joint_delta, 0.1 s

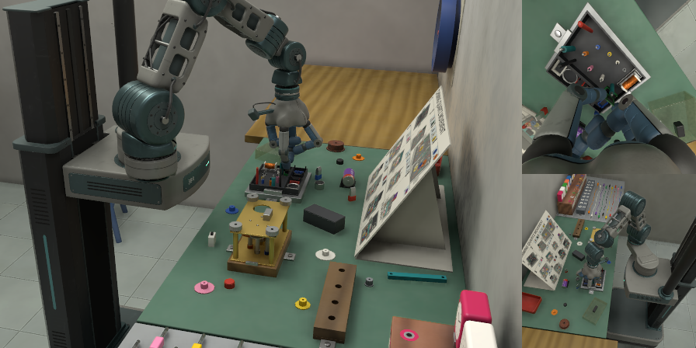R joints 62 -117 21 109 5 48 -40, 371 147 56, 6 -2 -100, -2 100 -2, 20, tips 0 -19 158, -23 0 98, 0 20 158, -21 0 124. Torso joints 534. Base. Camera 650 -1205 617, -23 89 -40, 97 26 2

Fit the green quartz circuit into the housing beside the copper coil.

R500500503502499495501485t500504498i500500500m500493497r500500500 B500500500
